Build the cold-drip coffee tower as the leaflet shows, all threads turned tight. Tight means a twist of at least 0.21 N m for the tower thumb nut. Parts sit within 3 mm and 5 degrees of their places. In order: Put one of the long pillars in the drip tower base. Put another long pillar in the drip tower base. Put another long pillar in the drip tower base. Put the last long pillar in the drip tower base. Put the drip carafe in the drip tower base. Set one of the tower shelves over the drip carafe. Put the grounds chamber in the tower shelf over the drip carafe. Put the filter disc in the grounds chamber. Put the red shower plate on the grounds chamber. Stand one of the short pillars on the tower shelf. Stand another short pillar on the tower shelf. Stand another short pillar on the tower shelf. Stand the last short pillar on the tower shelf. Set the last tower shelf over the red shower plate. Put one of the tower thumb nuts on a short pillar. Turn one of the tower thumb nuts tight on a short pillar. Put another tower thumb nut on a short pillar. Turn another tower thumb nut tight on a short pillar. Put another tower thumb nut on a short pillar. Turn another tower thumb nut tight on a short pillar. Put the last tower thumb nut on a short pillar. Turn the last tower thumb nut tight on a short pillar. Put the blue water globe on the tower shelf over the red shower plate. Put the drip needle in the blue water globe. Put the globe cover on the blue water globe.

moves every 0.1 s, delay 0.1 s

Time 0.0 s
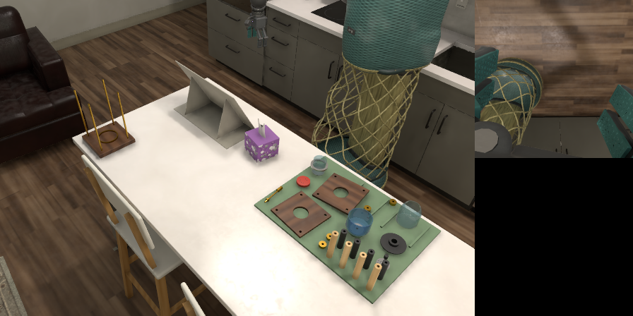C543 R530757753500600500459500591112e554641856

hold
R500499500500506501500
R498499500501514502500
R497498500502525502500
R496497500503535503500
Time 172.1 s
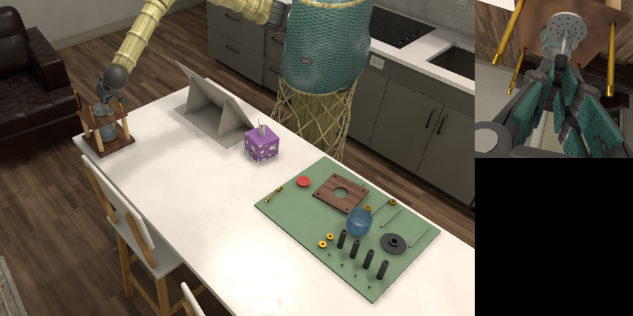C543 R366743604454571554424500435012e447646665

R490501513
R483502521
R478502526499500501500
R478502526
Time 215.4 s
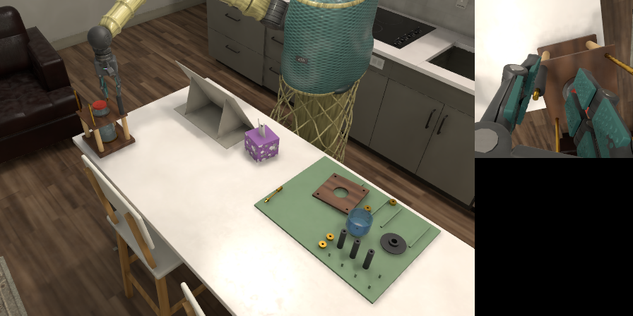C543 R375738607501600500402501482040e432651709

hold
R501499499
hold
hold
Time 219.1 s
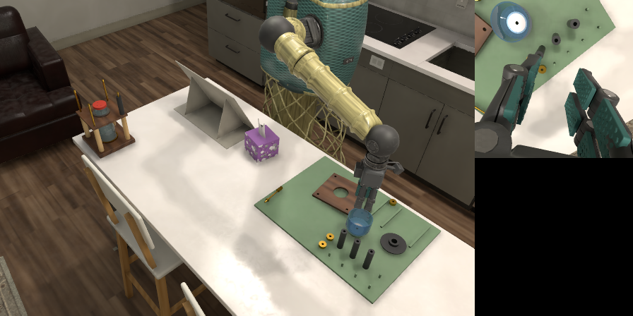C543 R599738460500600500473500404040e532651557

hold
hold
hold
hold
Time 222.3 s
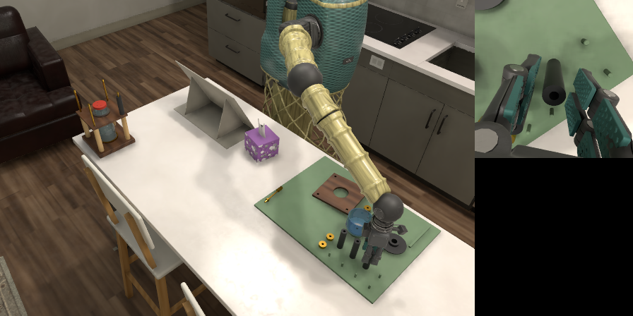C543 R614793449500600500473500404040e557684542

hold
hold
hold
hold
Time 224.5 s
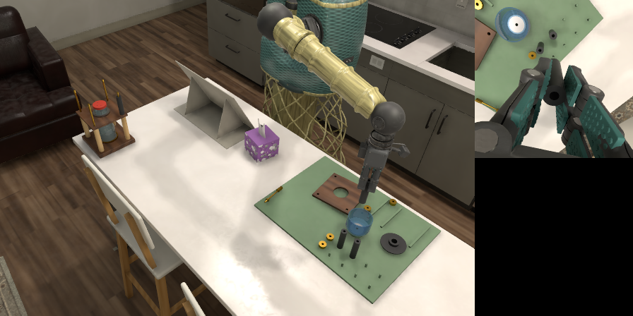C543 R599722463497600495463494407017e531642562

hold
hold
hold
hold
hold
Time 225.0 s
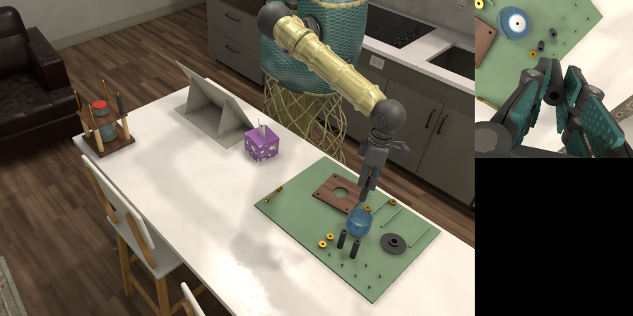C543 R599721463497600495463494407017e531642562

R501500501
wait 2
R501499501
hold
B500500498
B500500493
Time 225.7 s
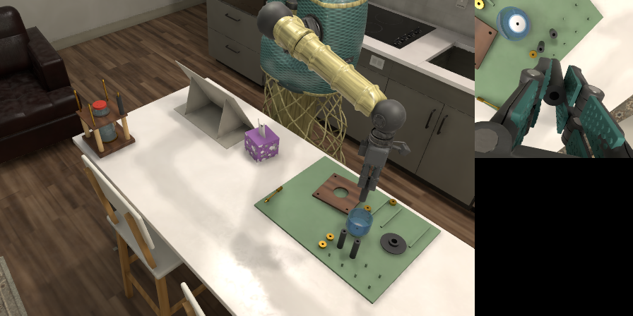C543 R599722463497600495463494407017e531642562

B500500485
B500500477
R498499501 B500500469
B500500461
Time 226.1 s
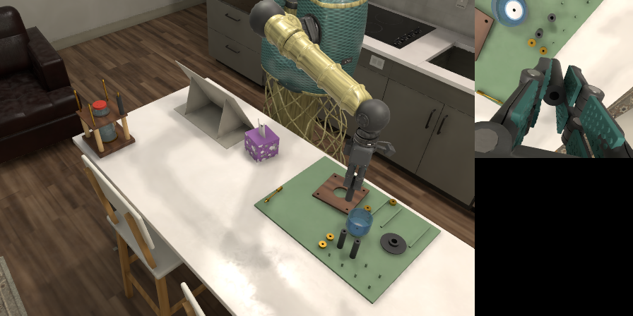C543 R585722464497600495458494410017e525642565

R499499501 B500500454
B500500448
R499499501 B500500443
B500500437
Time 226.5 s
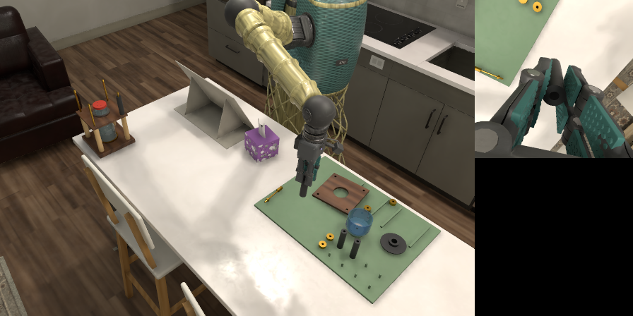C543 R548722469496600496445494417017e505642578

B500500432
R500498501500501500500 B500500427
R500498502 B500500424
B500500422
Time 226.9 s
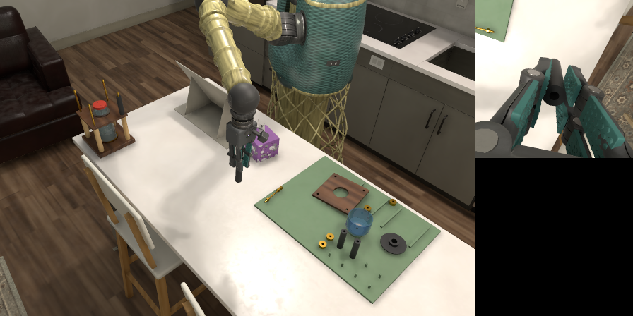C543 R497722486495600497428494431017e479642601

R501499501 B500500420
B500500418
B500500418
B500500419
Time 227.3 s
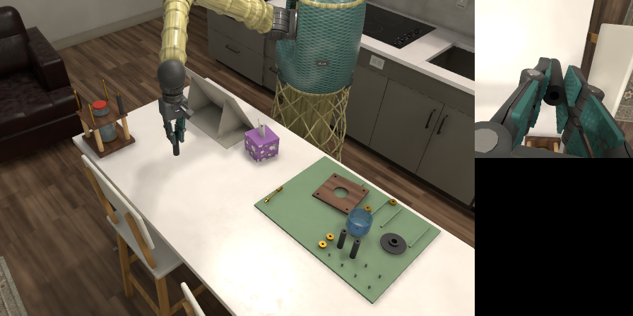C543 R444722520495600498413495451017e455642635

B500500420
B500500422
B500500426
B500500429
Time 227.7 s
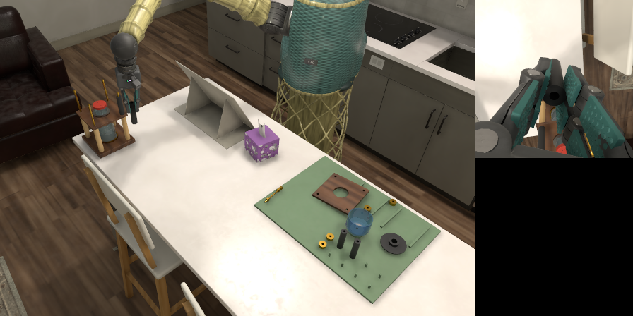C543 R402722564495600499404495474017e441642674

B500500433
B500500438
R502499499 B500500444
B500500450
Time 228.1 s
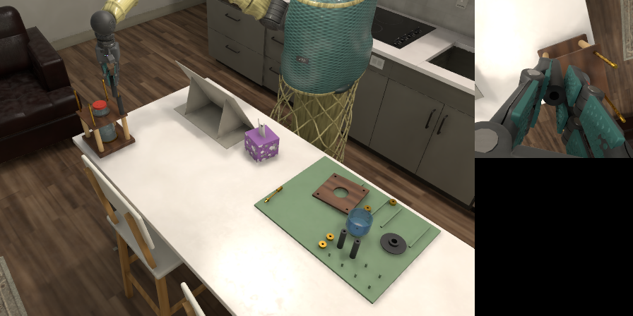C543 R377722608495600500400495493017e437642709

R502499498 B500500457
B500500464
B500500472
R501499498 B500500479
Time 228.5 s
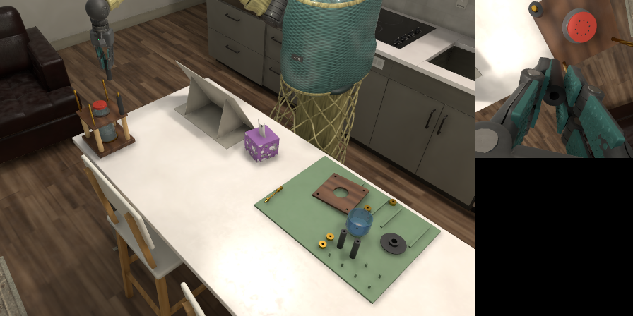C543 R366722637495600501400494506017e438642731

B500500487
R502500497
hold
hold
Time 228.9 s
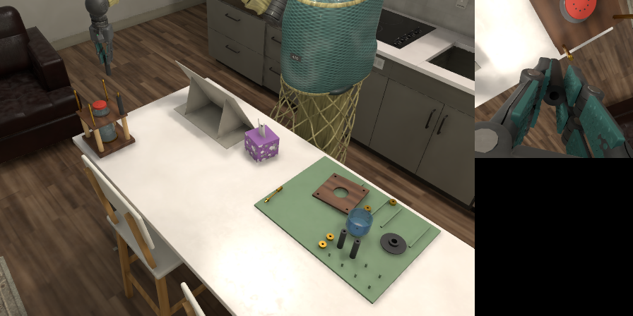C543 R363722644495600501401494509017e439642738

R501499500500499500500
hold
hold
hold
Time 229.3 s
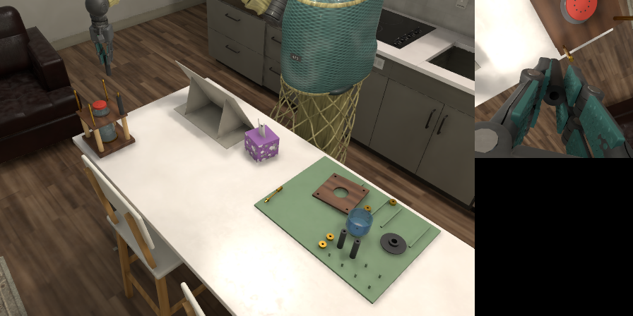C543 R364722644495600501400494508017e438642738

hold
hold
hold
R495501499
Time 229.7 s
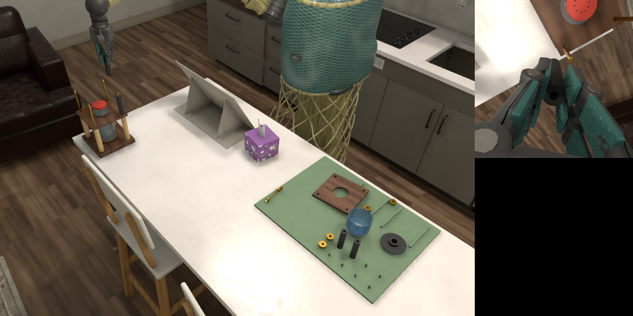C543 R364722643495600501400494508017e438642738

R490503497
R486506495500499501500
R485506496
R490506498
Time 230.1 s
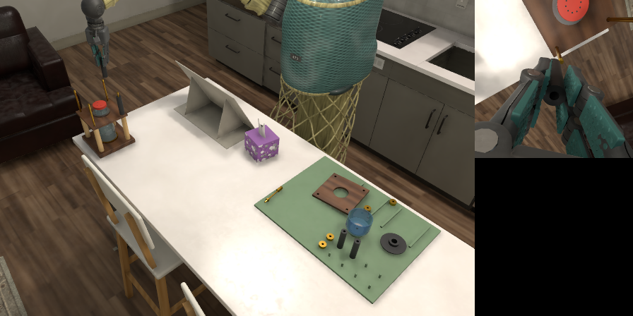C543 R359724642494600501400494507017e437644735

R495506499
hold
hold
hold
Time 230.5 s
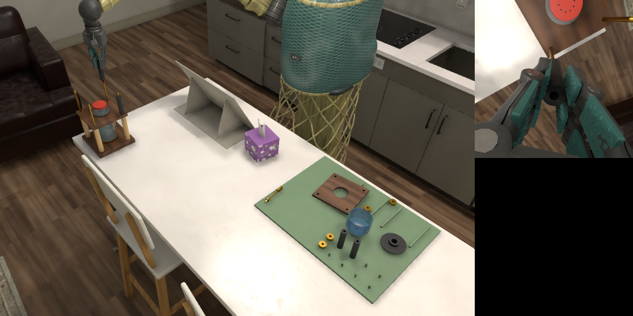C543 R356726642494600501400494507017e436647732

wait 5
R501500499
hold
hold
hold
R501501500
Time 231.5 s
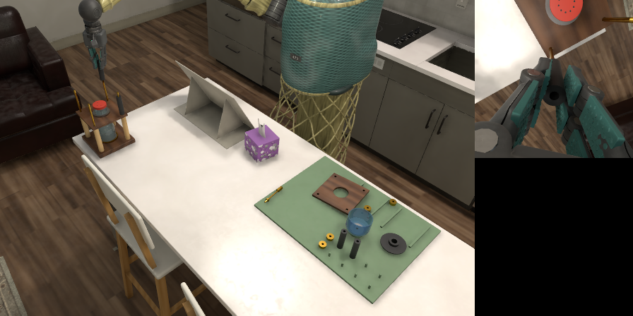C543 R356726642494600501400494507017e436647732

R501504499
R502506499
R503506499
R502506500
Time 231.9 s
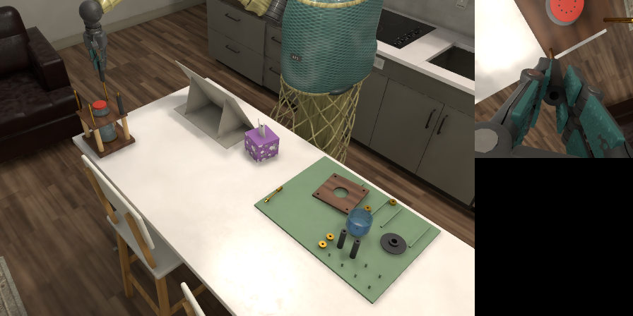C543 R356728641494600501400494507017e436647732

R502506500
R499507500499500497500
R496507500499499495500
R497505500499499496500
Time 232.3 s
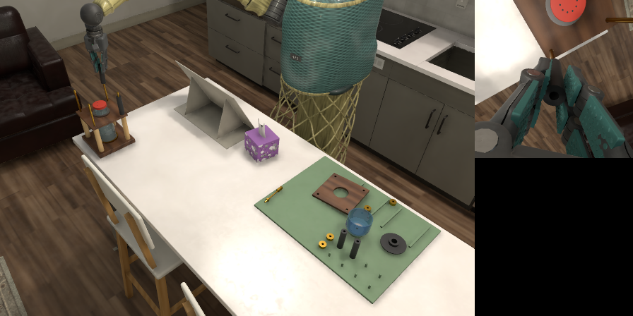C543 R356731642495600501400495507017e435649732

R500501499500500499500
hold
hold
hold
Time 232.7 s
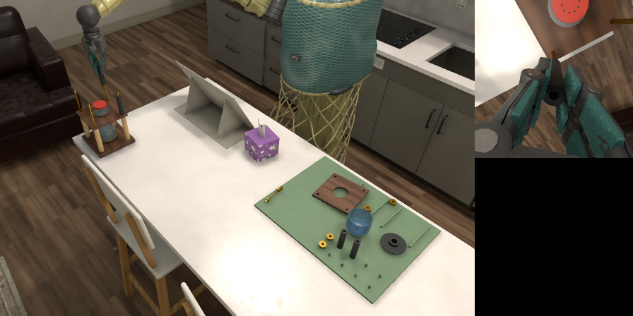C543 R355732642499600500400499507017e434651731

hold
R499500500
hold
hold
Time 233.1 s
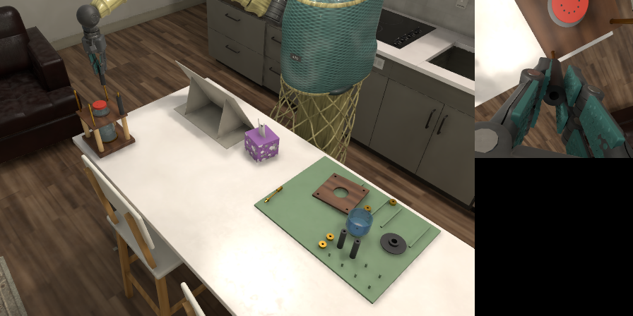C543 R355732642499600500400499507017e434651731

R500509500
R500519500
R500530500
R500536500
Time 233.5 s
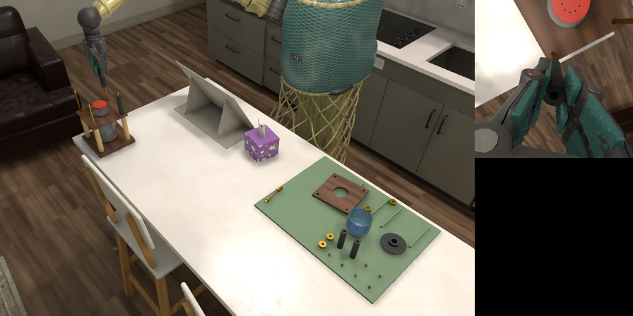C543 R355736642498600500400498507017e433652731

R500535500
R501529500
R501520500
R501514500
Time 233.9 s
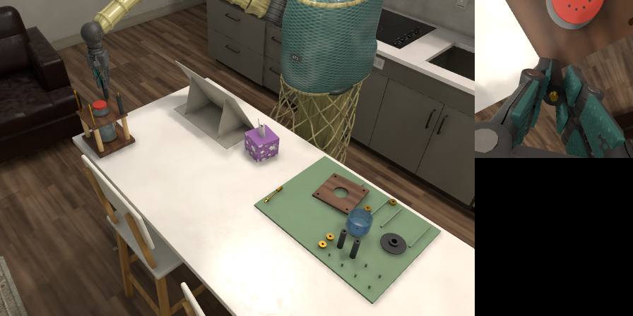C543 R355751642499600500400499507017e431658730

R500506500
hold
hold
R500500499
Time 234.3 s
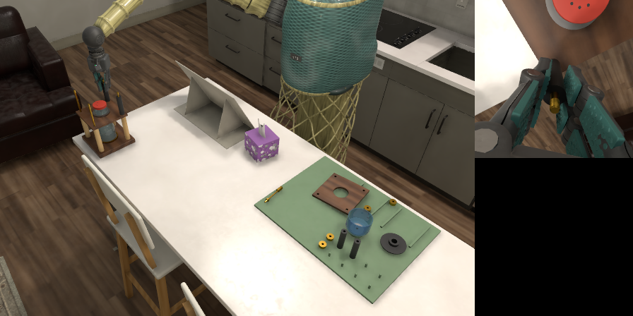C543 R355754642499600500400499507017e430659729

hold
hold
hold
R500500500500500500523
hold
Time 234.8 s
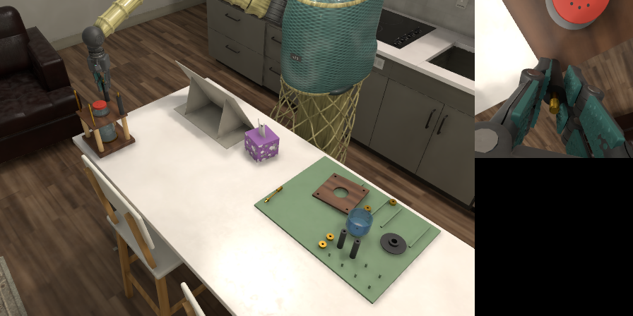C543 R355754642499600500400499507017e430659729

hold
hold
R502495499
R502486499
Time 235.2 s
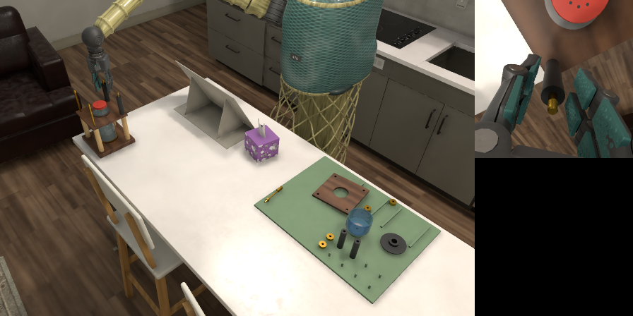C543 R355755642499600500400499507040e430660729

R501476501
R502468506
R503468509
R502475509
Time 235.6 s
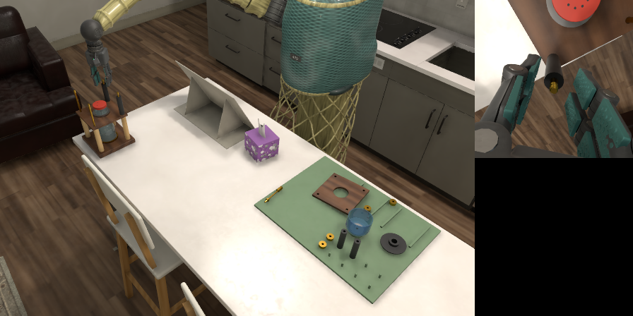C543 R355746643499600500400499507040e432656731

R502486508
R501495504
hold
hold
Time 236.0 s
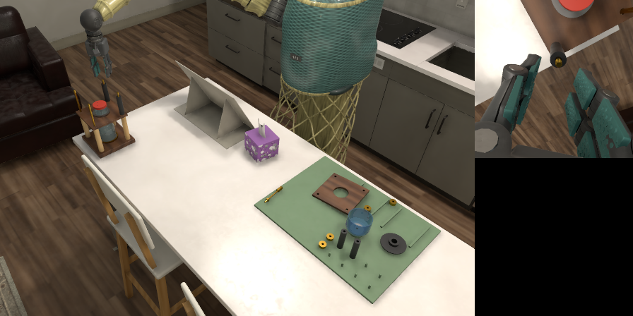C543 R356738646499600500400499507040e433652735

hold
hold
hold
R501499499
R502499499
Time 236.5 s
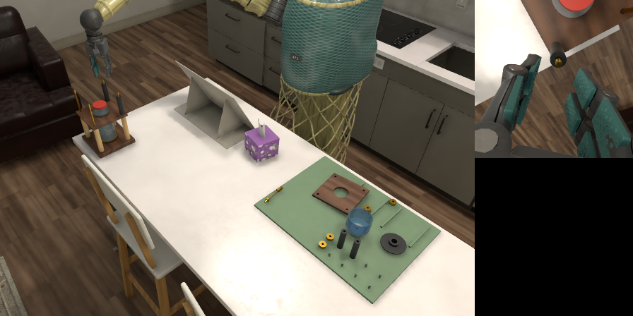C543 R356738646499600500400499507040e433653735

hold
hold
hold
hold
B500500503
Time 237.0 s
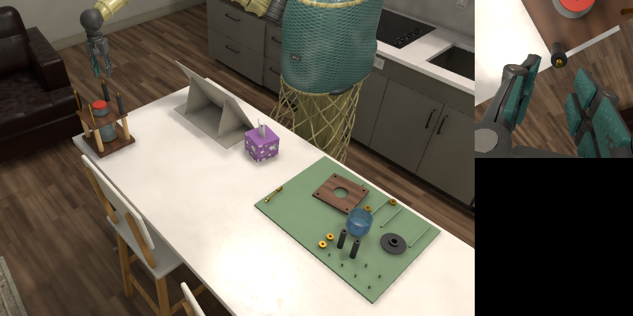C543 R356738646499600500400499507040e433652735

R501499500 B500500509
B500500517
B500500525
R501499497 B500500532
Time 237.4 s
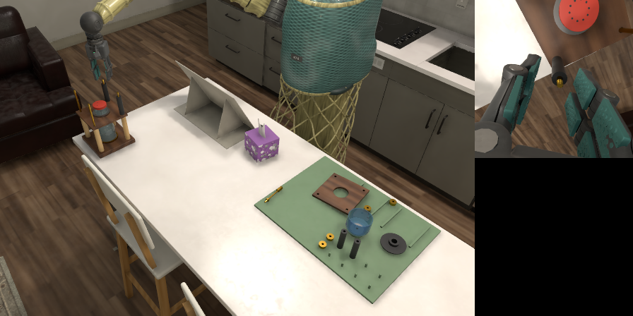C543 R359738637499600500400499503040e433652731

B500500539
R502499498 B500500546
B500500552
B500500557
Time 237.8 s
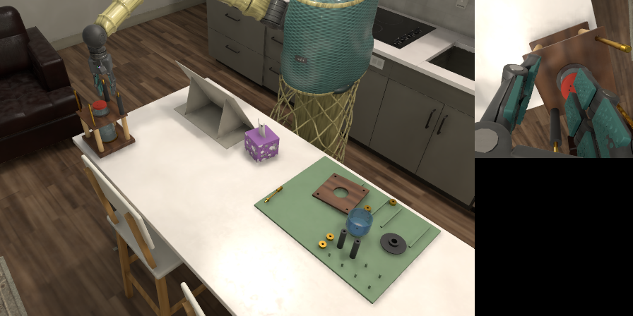C543 R370738606499600500400499490040e432652710

R502499499 B500500563
R502499499 B500500568
B500500572
B500500575
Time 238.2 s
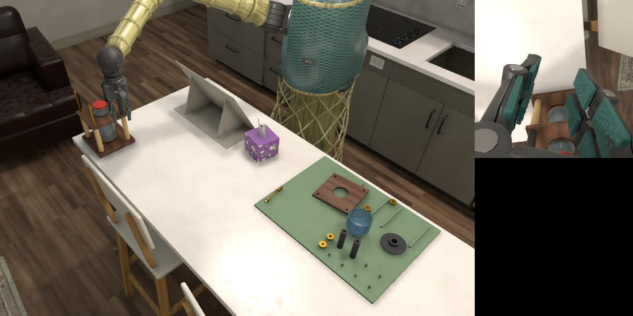C543 R396738561499600500404499471040e435652677

B500500578
R502499500 B500500580
B500500581
B500500582
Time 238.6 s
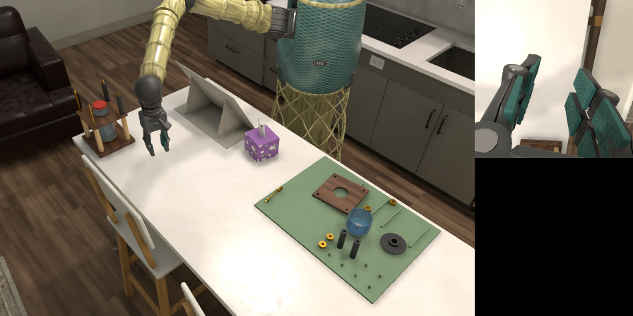C543 R439738516499600500414499449040e449652638

B500500582
B500500581
B500500580
B500500577
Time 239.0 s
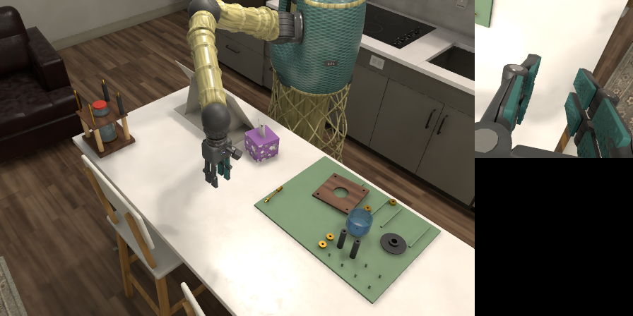C543 R494738481499600500430499429040e472652601

B500500574
B500500570
R500499501 B500500566
B500500562
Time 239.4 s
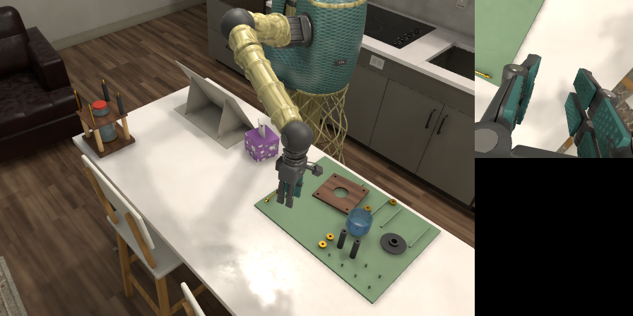C543 R548738462499600499448499415040e501652574

B500500556
R500499501 B500500550
B500500543
R499499501 B500500537
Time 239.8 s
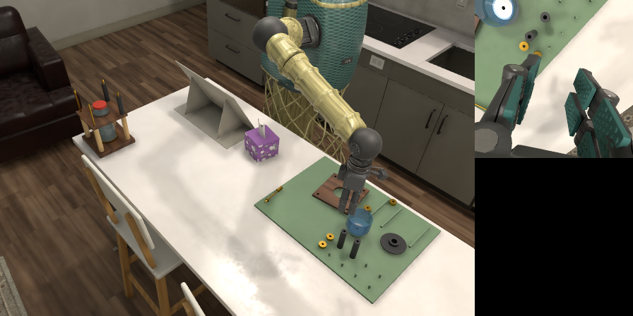C543 R591738456499600499463499407040e527652559

R499499501 B500500530
R499499501 B500500522
B500500514
R497499501 B500500507
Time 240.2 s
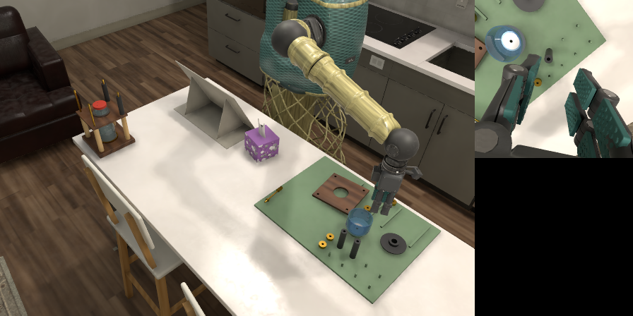C543 R612738456499600499470499405040e542652552

R498499501
hold
hold
R498509502
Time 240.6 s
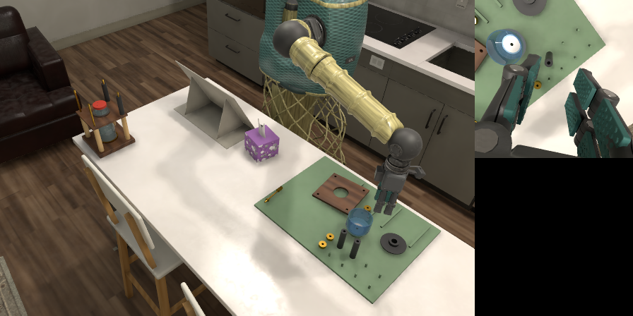C543 R613738456500600499471499404040e543652551

R494520502
R490533503
R487543503500501500500
R486549504501501500500
